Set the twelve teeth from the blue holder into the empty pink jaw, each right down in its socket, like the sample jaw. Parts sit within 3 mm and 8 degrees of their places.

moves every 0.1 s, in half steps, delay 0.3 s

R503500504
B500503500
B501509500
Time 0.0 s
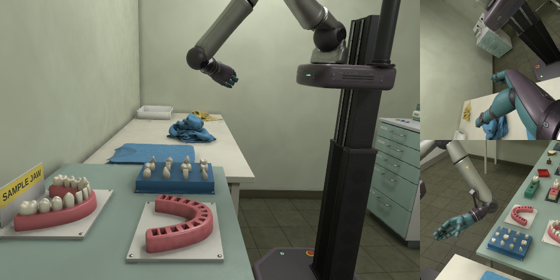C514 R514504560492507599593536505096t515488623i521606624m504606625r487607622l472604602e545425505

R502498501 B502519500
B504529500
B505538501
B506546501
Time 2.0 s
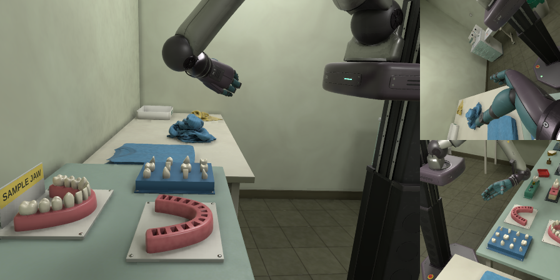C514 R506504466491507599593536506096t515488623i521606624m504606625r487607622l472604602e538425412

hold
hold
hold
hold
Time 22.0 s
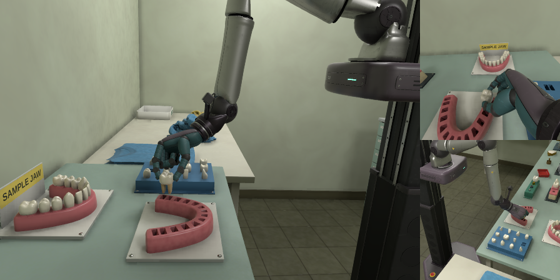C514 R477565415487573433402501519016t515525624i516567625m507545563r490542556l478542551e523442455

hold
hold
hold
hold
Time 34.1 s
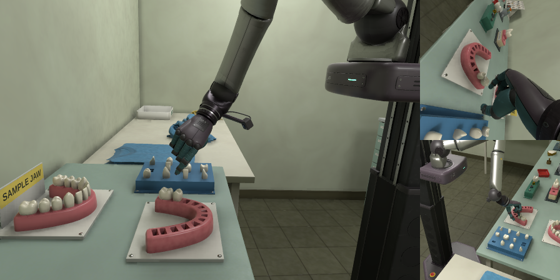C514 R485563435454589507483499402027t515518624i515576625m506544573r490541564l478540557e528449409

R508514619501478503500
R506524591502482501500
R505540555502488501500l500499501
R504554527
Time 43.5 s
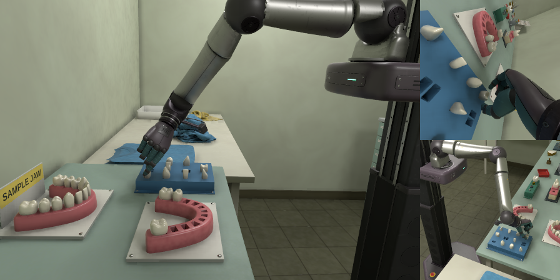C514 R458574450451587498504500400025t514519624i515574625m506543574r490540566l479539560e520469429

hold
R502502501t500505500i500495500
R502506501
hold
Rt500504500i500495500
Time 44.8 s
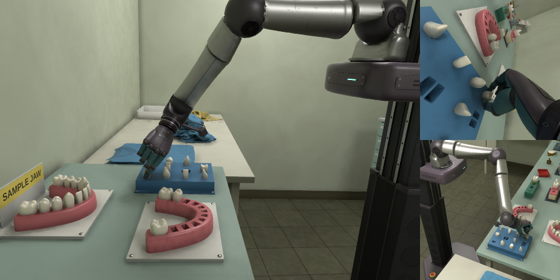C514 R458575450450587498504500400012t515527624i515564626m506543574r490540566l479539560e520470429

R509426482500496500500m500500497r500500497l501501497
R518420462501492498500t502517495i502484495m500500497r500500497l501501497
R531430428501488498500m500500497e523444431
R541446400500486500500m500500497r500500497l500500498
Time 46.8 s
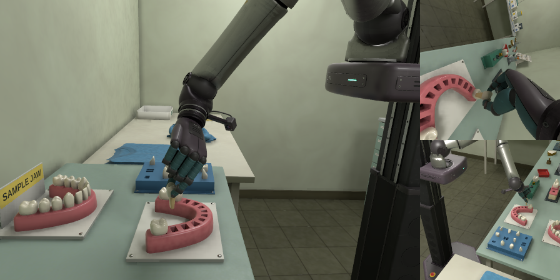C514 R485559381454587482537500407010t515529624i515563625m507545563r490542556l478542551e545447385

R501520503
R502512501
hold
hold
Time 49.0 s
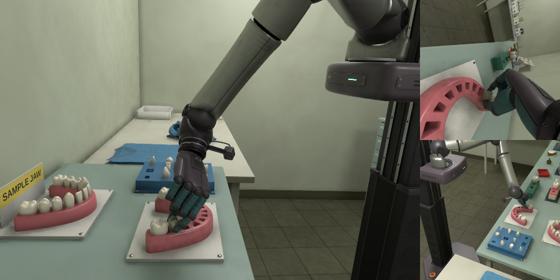C514 R486574379454586478541499409010t514529624i515563625m507545563r490542556l478542551e541459387

R496436543500506500500t501492500i500509500m500499505r500500503l500499504
R490442579500510500500t501495500i500507500m500498507r500499504l500499503e488462523
R487458611500512500500m500498507r500499508l501498506e474480536
R482476633501514498500m499500506l500499503e461500549
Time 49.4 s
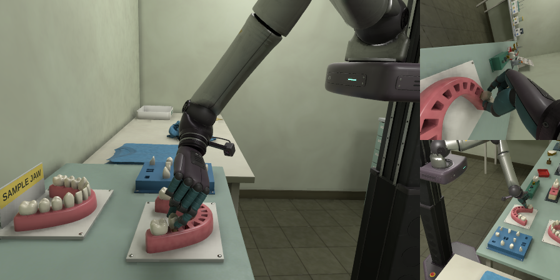C514 R486570381454586479540499408017t514524624i515568625m507544563r490542556l478542551e542454387

R482488642501514498500l500500503
R481494644501516498500m500501503r500500502l500500502
R482496646500516500500i500499500l501499502
R482498646500516500500r500500501l501500501
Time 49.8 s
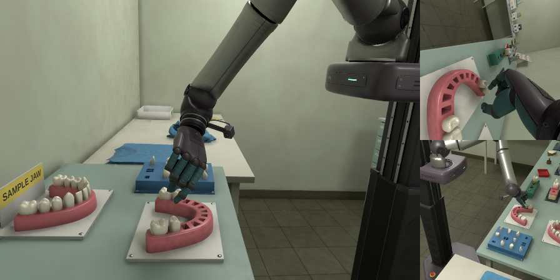C514 R483563397453587482534499406023t515521624i515573625m506543572r490540564l478539557e537452394

R483498645500514500500l501500501e455522578
R483498645503514499500e458524580
R481498644503514499500e462526582
R483500645503516499500e463524587
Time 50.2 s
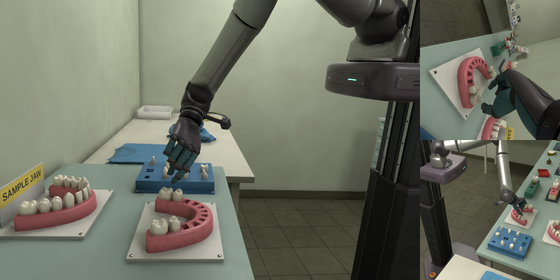C514 R480563420452587486526499403023t515520624i515573625m506543574r490540566l479539559e529454406

R483500645501516498500e466528591
R480498645500516500500e470530592
R480500645500514500500e474532597
R481500644500514500500
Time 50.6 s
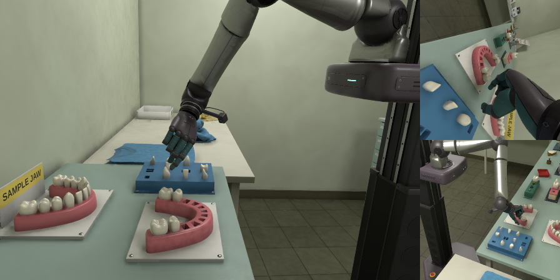C514 R477563442452587491518500402023t515520624i515573625m506543574r490540566l479539559e523458419

R483504640503514499500
R486512617503514499500
R491522590
R494540554500508500500
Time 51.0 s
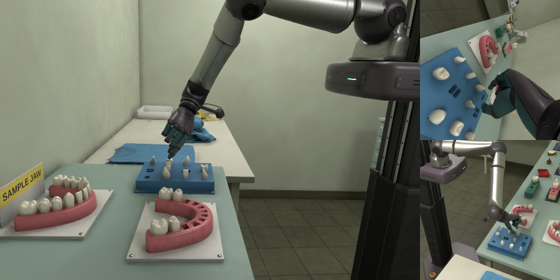C514 R473563465452587494511499401023t515520624i515573625m506543574r490540566l479539559e519462434

R498552526
R501554507
R502544501
R502530501
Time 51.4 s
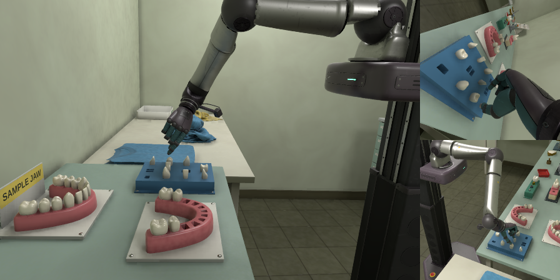C514 R471567479452588498505500400023t515520624i515573625m506543574r490540566l479539559e518468444

R502516501
hold
R503502499
hold
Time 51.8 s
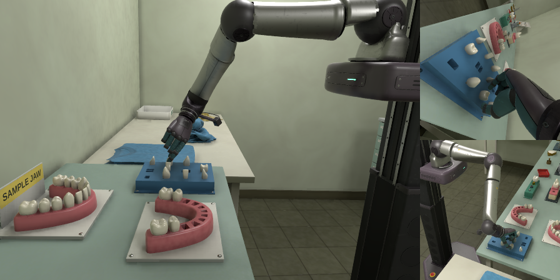C514 R471574479452588498504500400023t515520624i515573625m506543574r490540566l479539559e519472446

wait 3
R501498498
hold
hold
R501500498t500504500i500495500
R501504498
Rt500504500i500495500
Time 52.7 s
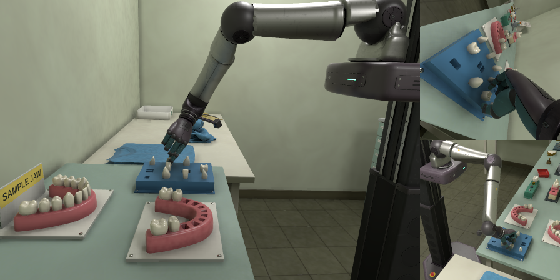C514 R471575479452588498504500400023t515520624i515573625m506543574r490540566l479539559e519472446

Rt500503500i500495500
Rt500503500i500495500
Rt500503500i500495500
R503498499t500503500i500495500
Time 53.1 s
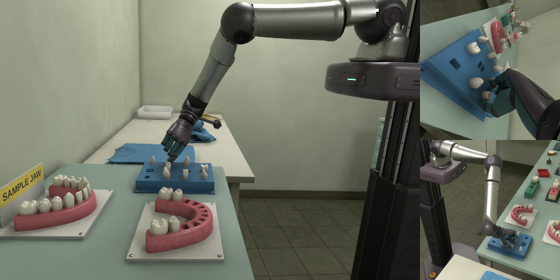C514 R471575479452588498504500400014t515525624i515566626m507543574r490540566l479539559e519473446

Rt499500500i500498499
R503490499t500506499i501493498m500500499r500500499l500500499
R502478501t501513497i502487496m500500497r500500497l500500497
R502458501t502518495i503484495
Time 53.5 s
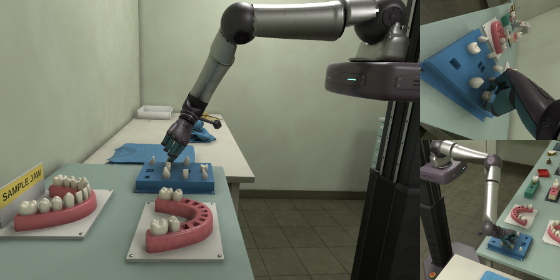C514 R471575479452588498504500400012t515526624i515563626m507543574r490540566l479539559e519473446

R504440497500498500500i502485495m500500497r500500497l501501497
R508426481500496500500t502518495i502484495m500500497r500500497l501501498
R511422458500492500500m500500497l501501498
R518432423500488500500m500500497r500500497l500500498e508446425
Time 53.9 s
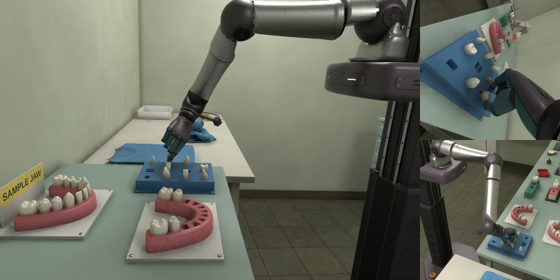C514 R471570479452588498504500400010t515528624i516562625m507543571r490540563l479540556e518469444

R523446395500486500500m500500497l500500498e513452405
R526464373500484500500
R529478364500482500500m500500497r500501497l500501498
R529488362500482500500
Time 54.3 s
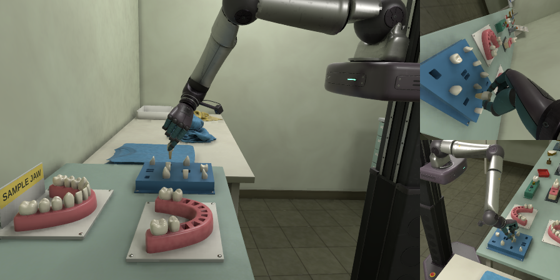C514 R473560469452588496509500400010t515528624i515562626m507544567r490540560l479540553e519460435

R531496363500482500500
R531496363500482500500m500501498r500501499l500501499
R531498363498482499500e540478410
R531498363498482499500e544480412
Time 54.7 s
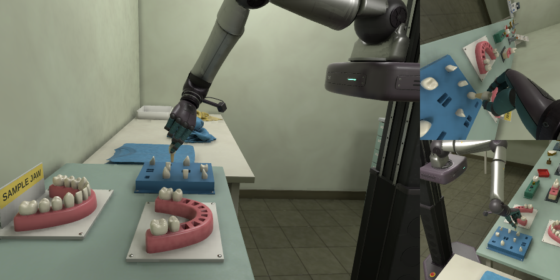C514 R477557448452587492519501402010t515528624i515562626m507544564r490541557l478541552e524454419

R531500363498484499500r499501499e547482414
R531498363500484500500e548482421
R530498365500484500500e552480423
R530498365500482500500e553482429
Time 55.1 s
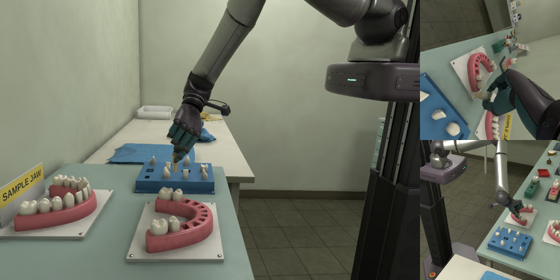C514 R482557426454588487528500404011t515528624i515562626m507545563r490542556l478542551e530451405

R530500365500482500500e552486435
R529500362500482500500e557486435
R529502366500482500500
R525508389498482499500
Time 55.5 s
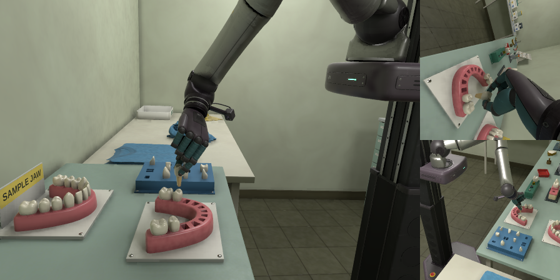C514 R486557404455588483537501407011t515528624i515562626m507545563r490542556l478542551e538448393

R520516418498484499500
R512528452497486501500
R508538477499490502500
R503536495499492502500
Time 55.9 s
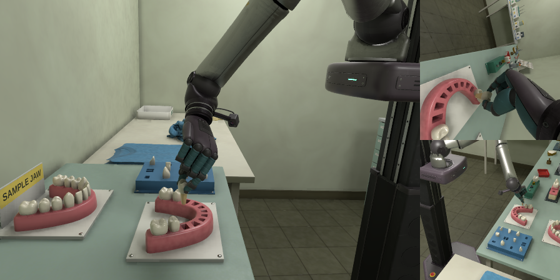C514 R490558385457588478545500411011t515528624i515562626m507545563r490542556l478542551e545447385

R502530501500496500500
R503520504
R504512502
hold
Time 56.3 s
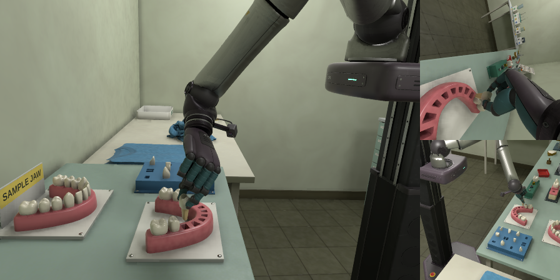C514 R491564382458588476550500413011t515528624i515562626m507545563r490542556l478542551e544451385

hold
hold
hold
R501498503
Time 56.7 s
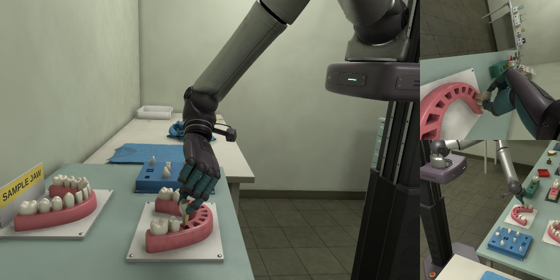C514 R491566382458588476550500413011t515528624i515562626m507545563r490542556l478542551e544452385

hold
R500498504
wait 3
R503504504497502501500
R503512504496504500500
R503522504
R503530504
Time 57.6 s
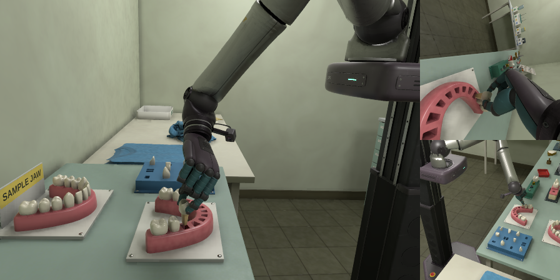C514 R491566382458588476550500413011t515528624i515562626m507545563r490542556l478542551e544453385

R501532503
R504532502
R502524501
R502518501
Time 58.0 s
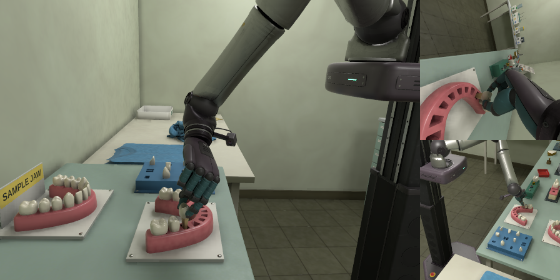C514 R491569382458587475548498413011t515528624i515562626m507545563r490542556l478542551e542456386

R501512503
R503506504e502512496
hold
hold
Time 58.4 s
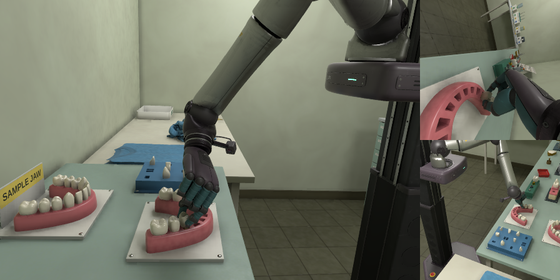C514 R491573382458587475548498413010t515528624i515562626m507545563r490542556l478542551e541459387

hold
R501498503t502513497i502487496
R501494503t501504499i501496499
R501486503t500499500i500501500
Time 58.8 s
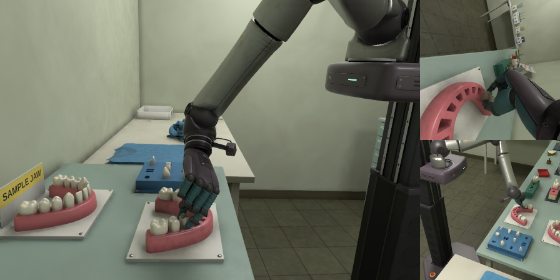C514 R491574382458587475548498413010t515528624i515562626m507545563r490542556l478542551e542459386

R503472504t500497500i500503500
R503452511500510500500t500495500i500504500
R506436523500522500500t500491500i500511499m500499505r500500503l501498503
R508442540500536500500t500495500i500508499m500499506r500499504l500499503
R511458557500546500500t500498500i500505500m500500506r500498507l501498505
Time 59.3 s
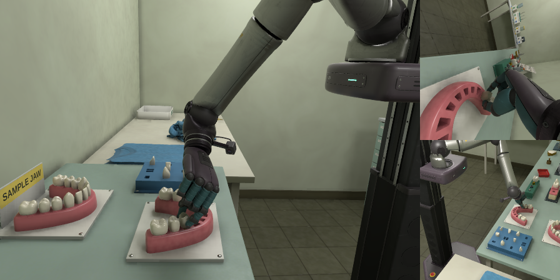C514 R491571382458587475548498412014t515526624i515565626m507545563r490542556l478542551e542457386

R511478569500550500500t500501500m499500506r500500504l500499503
R511490574501552498500m499500505r500500504e501476507
R510494575501552498500i500499500m500500504l500500502e499484506
R510498575501552498500m500500502r500500502
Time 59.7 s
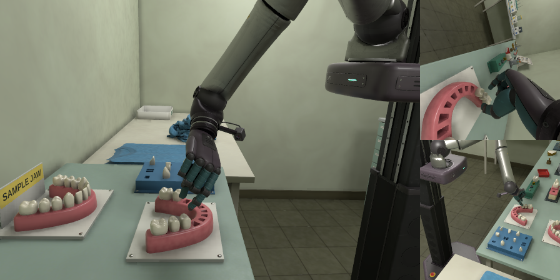C514 R492563389454587484531498405024t515520624i515573625m507544569r490541562l478540555e544448387

R510498575500552500500r500500502
R510498575500554500500l501500502
R510498575500554500500r500499501
R510498575501552498500
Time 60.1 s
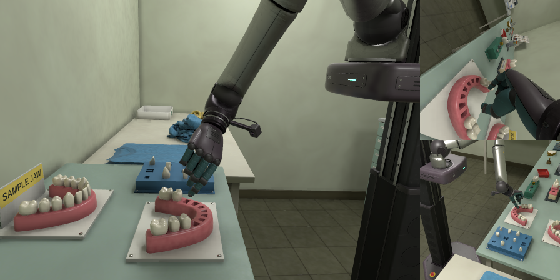C514 R493563401452588497503499400023t515521624i515573626m506544574r490541564l478540557e543445388

R510498575501552498500l500499501
R507498576501552498500e496496507
R508498574501552498500
R508500574501552498500
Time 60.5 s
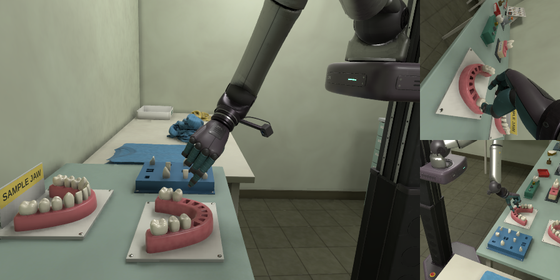C514 R494562413454588511475499403023t515521624i515573626m506544574r490540566l479540559e542443390

R507498576500554500500
R507498576500554500500
R507498578500554500500
R506498575500552500500
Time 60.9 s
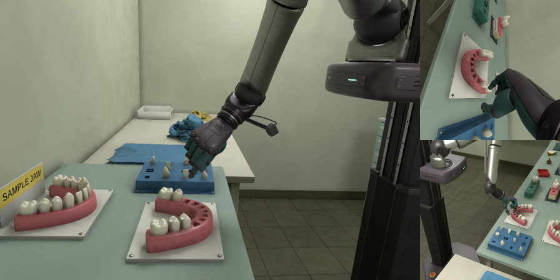C514 R495562425460589523449499414023t515521624i515573626m506544574r490540566l478539560e541443392

R506500575501552498500
R507500576501552498500
R507500578501552498500e493500510
R507498578500552500500e493502510
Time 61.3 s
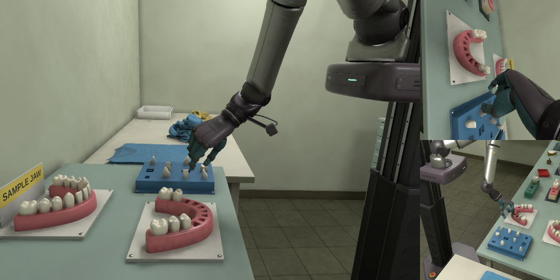C514 R496562437468589534426499433023t515521624i515573626m506544574r490540566l478539560e540442394

R507498578500552500500e492504511
R507498578500554500500e491500513
R506500580498554499500e487502516
R505504577498552499500e486506518
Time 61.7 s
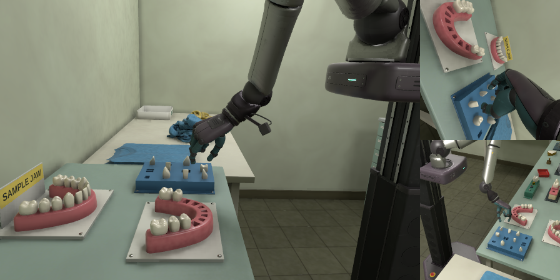C514 R497562449480589541410500456023t515521624i515573626m506544574r490540566l478539560e538442396

R504512565500544500500e486518513
R504522549500536500500e488526505
R503540529
R503554515500512500500
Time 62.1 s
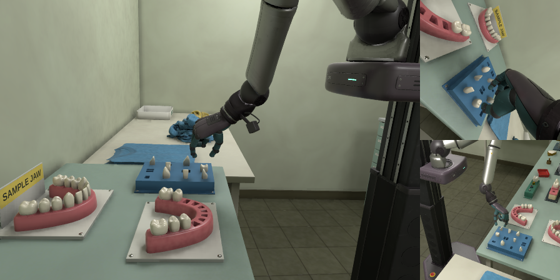C514 R498563461493589544401500483023t515521624i515573626m506544574r490540566l478539560e536442399

R503556506
R503546504
R502530501
hold
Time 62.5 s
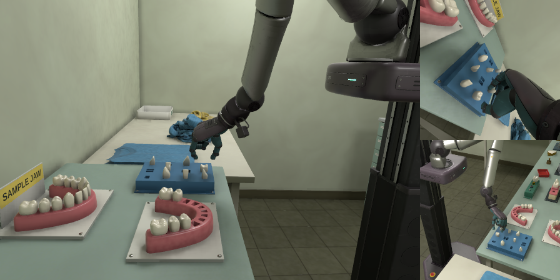C514 R499569466498589545400500496023t515521624i515573626m506544574r490540566l478539560e534450399

hold
R501502503
hold
R501500503
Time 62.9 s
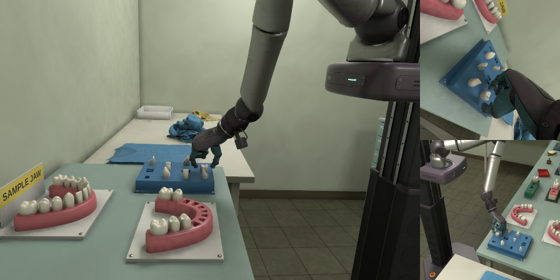C514 R499574466498589545400500496023t515521624i515573626m506544574r490540566l478539560e533454398

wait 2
R502502501t500505500i500495500
R502504501
Ri500494500
Rt500504500i500494500
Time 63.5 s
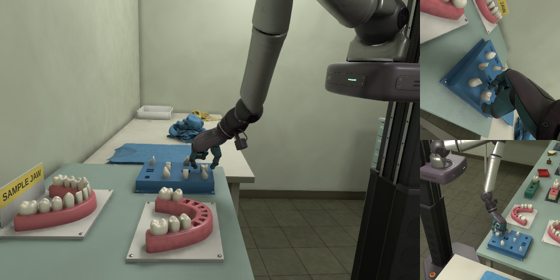C514 R499574466498589545400500496022t515521624i515573626m506543574r490540566l478539560e533454399

Ri500494500
R504500502t500504500i500494500
Rt499500500i500498499
R504498502t501506498i501492497m500500499r500500499l501501499
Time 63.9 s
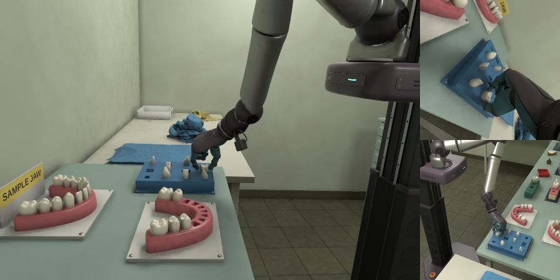C514 R499575466498589545400500496013t515526624i516565626m506544574r490540566l478539560e533455398

R502492501t501513496i502487495m500500497r500500497l501500497
R502480501t502518495i503484495l501500497
R501460503i502484495m500500497r500500497l501500497
R502440501500498500500t501516496m500500497r500500497l501501497
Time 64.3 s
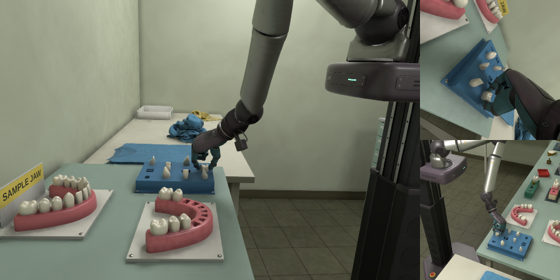C514 R499575466498589545400500496011t515528624i516562625m506544573r490540565l479539559e533454398

R499426488500490500500m500500497
R500422470500478500500m500500497r500500497l500500498
R496430444500466500500t502516495m500500497l500500498
R492446421500458500500m500500497r500501497l500500498
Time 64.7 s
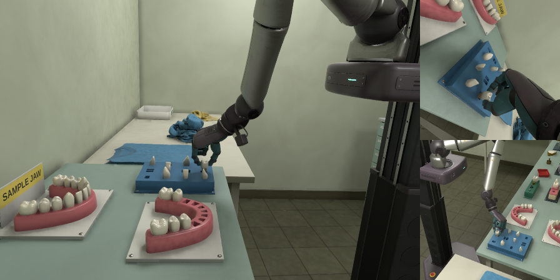C514 R499569466498589545400500496010t515528624i515562625m506544569r490540561l479540555e535447399

R488464406500454500500e535458476
R487478400500452500500m500500497r500501498l500501498e532472474
R488488399498450499500e529484475
R488494399498450499500e525488479
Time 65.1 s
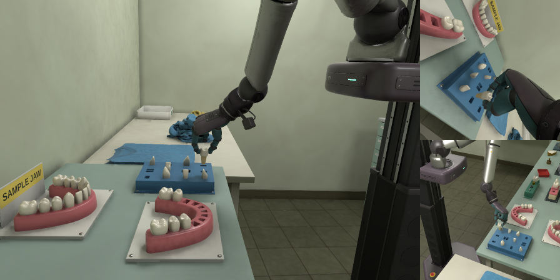C514 R497559457490589544402500478010t515528624i515562625m506544566r490541558l479540553e540436397

R488498399498450499500m500501499r500501499l500501499
R488498399499452502500
R488500399499452502500
R488500399499452502500r499501499
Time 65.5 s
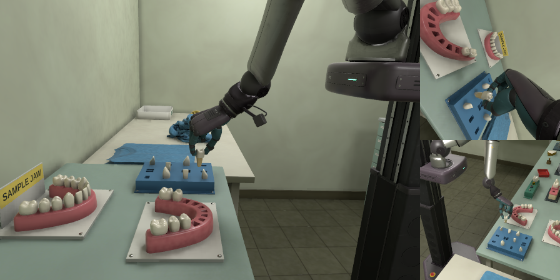C514 R495557440479589540412501453010t515528624i515562625m506544563r490541557l478541551e544433393

R487500400498450499500
R486502402498450499500
R490508420498450499500
R493516440500452500500
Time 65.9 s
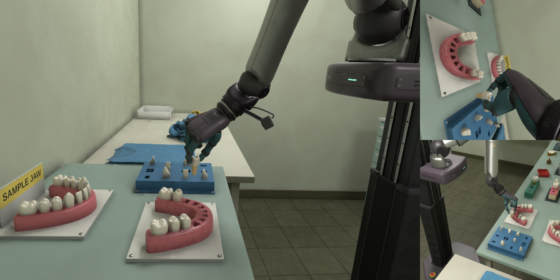C514 R492557424469589534427500432010t515528624i515562625m506545563r490542556l478542551e547432391

R497528467500458500500e478534504
R500538487500468500500
R501538498498480499500
R503532504
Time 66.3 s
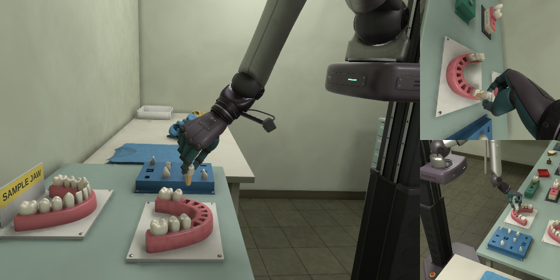C514 R490558411462589524448501415010t515528624i515562625m506545563r490543556l478542550e546434391

R502520501497496501500
R504512502
hold
hold
